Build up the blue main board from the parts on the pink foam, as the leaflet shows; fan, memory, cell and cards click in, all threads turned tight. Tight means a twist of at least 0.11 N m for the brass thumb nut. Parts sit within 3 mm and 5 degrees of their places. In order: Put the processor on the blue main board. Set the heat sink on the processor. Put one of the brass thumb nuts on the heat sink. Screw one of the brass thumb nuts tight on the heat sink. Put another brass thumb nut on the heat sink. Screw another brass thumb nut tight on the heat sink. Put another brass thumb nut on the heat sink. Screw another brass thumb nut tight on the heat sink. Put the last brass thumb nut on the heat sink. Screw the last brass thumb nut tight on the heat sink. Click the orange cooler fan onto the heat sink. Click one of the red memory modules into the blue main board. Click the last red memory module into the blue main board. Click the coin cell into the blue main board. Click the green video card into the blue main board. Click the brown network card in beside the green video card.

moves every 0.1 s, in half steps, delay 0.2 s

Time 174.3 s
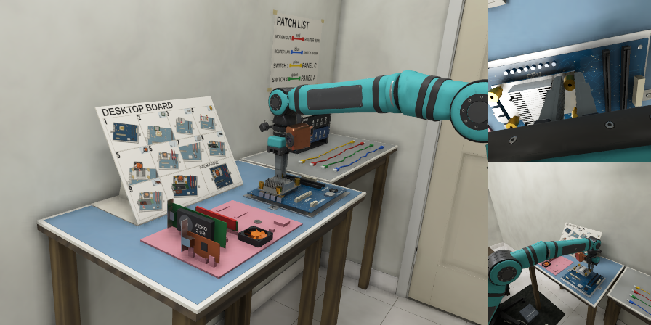C516 R535599552501600500544500590015

R501496496501344502500
R501496496500342502500
R500496498500342500500
R503496499500342500500
R501496498502344501500
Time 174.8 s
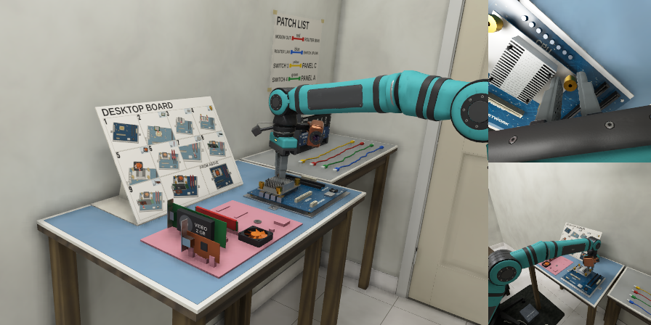C516 R534599552500600499450500586021

R501496499501344501500
R501496497501344502500
R501498497502344499500
R500498498502344500500
R500498498502344500500
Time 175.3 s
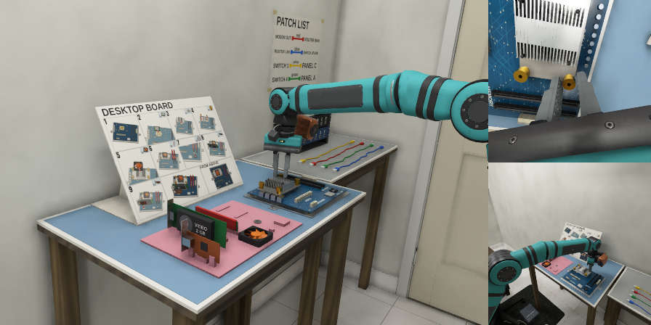C516 R535599552500600499400500502021

R500496498500344502500
R501496498499344502500
R501496498499344502500
R500496497500344500500
R501496497501344502500
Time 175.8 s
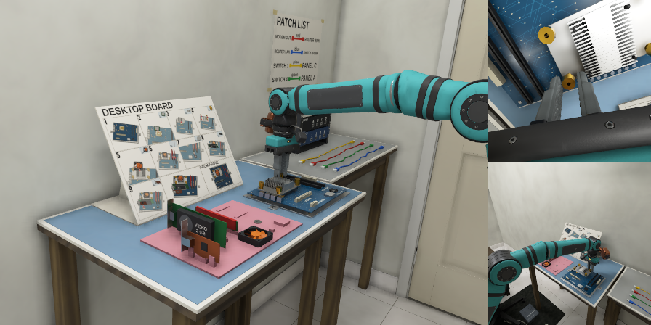C516 R535599552500600500437500422021

R501496497501344502500
R502496498500344502500
R502498498500344500500
R501498496500344500500
R499498497498344499500
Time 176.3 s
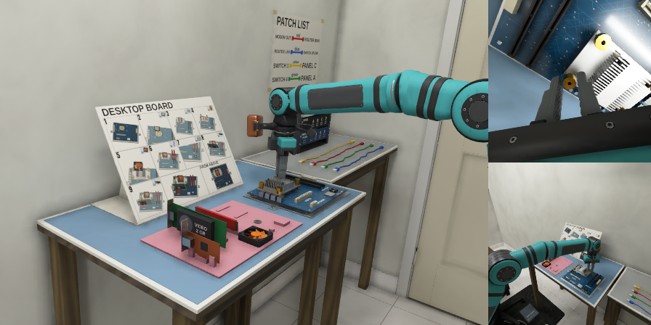C516 R535599552500600500534500406021

R500496497498344499500
R500496497499344498500
R501496497500344500500
R501496498500344500500
R500496498500366500500
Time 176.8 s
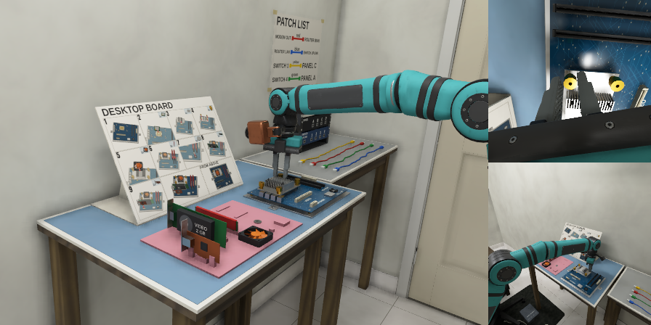C516 R534599552500600500599500489021

R500498498498408500500
hold
hold
hold
hold
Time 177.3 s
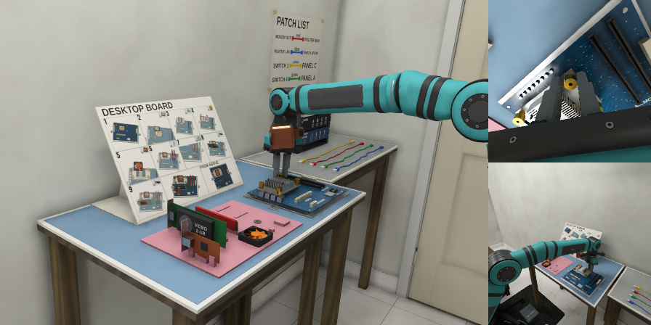C516 R534599552500600500588500547021

hold
R501496498503544499479
R501496498503590499500
R499496497502630501500
R501496496500648500500
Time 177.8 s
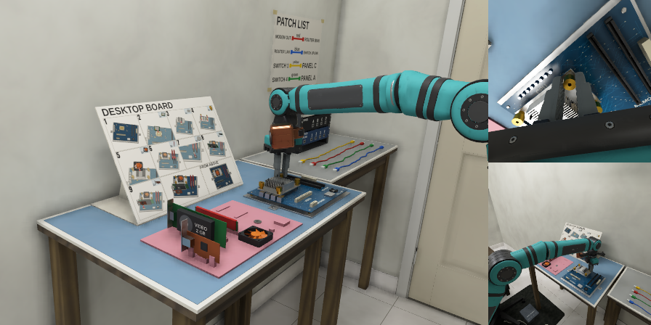C516 R535599552500600500594500534016

R501496496500654500500
R500496496500656500500
R499496496500656500500
R498496496500656500500
R500496497501656502500
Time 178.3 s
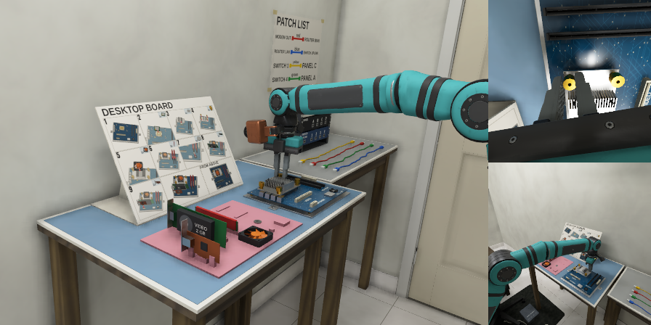C516 R535599552500600500580500440016

R500496497501656501500
R499496497502656501500
R499496497502656501500
R498496498502656500500
R498496498502656500500
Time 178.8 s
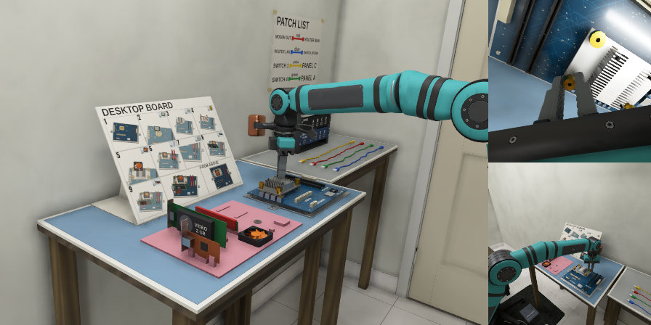C516 R535599552500600500502500400016

R499496498502656499500
R499496498502656499500
R499496498502656499500
R500498497501656498500
R499498497501656498500
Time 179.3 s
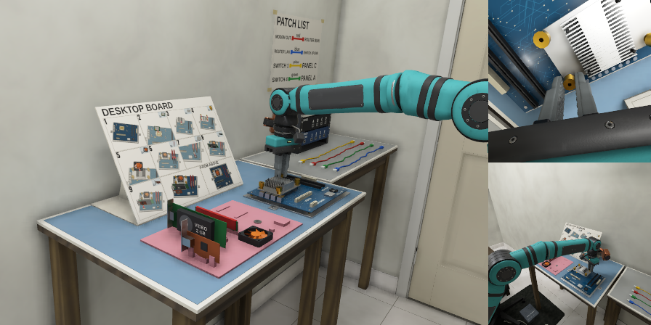C516 R535599552500600500416500446016

R499498498500656500500
R500498498500656500500
R500498498500656500500
R499498498500656500500
R499498498500656500500
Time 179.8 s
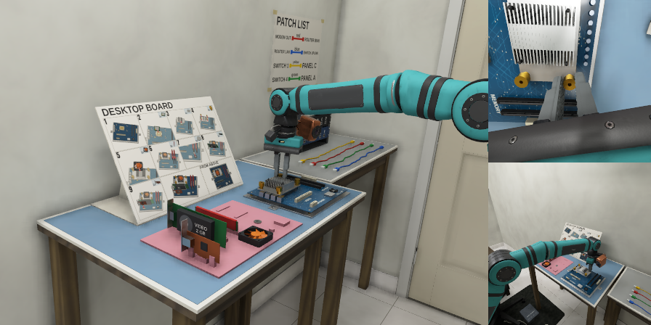C516 R535599552500600500415500552016

R500498497500656500500
R499498497500656500500
R501498498500656500500
R500498498500656500500
R500498498500636500500
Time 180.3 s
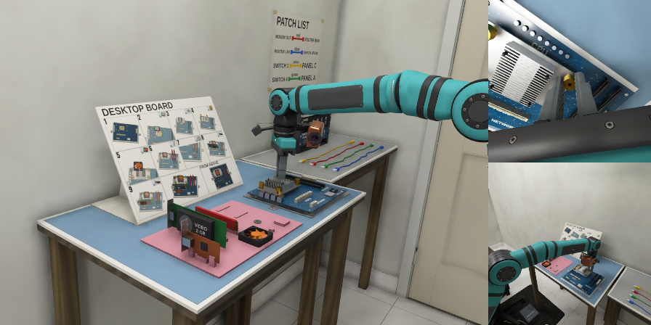C516 R535599552500600500490500599016

R500498498500592500500
hold
hold
hold
hold
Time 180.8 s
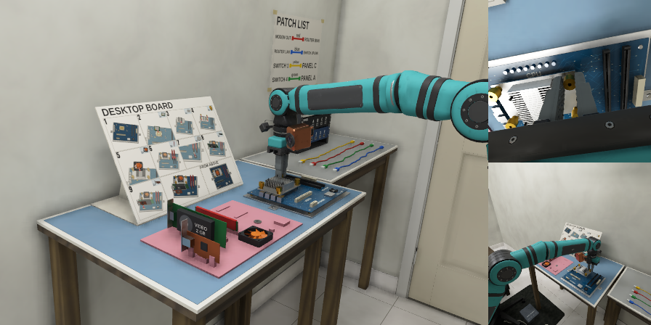C516 R535599552500600500556500583016

hold
R500498497500456500510
R500498497500410500505
R501496497500370500500
R501496497500352500500
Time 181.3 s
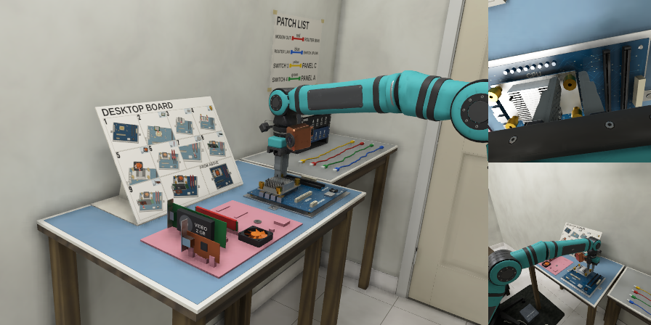C516 R535599552500600500550500587026

R501496498500346500500
R502496498500346500500
R500496498500344500500
R501496496500344500500
R499498497502344501500
